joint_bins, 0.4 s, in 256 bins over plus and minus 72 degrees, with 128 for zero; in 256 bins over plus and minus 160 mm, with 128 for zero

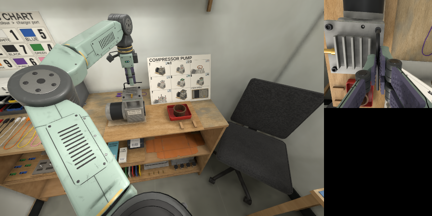R joints -39 116 90 67 66 100 -121, 819 27 224, 0 0 -100, 100 2 0, 4. Torso joints 616. Base. Head -11 42. Camera 237 -16 552, 72 -15 -67, -20 -98 0

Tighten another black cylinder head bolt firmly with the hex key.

124 127 123 135 130 129 154 0 128 128 128 128 128 128
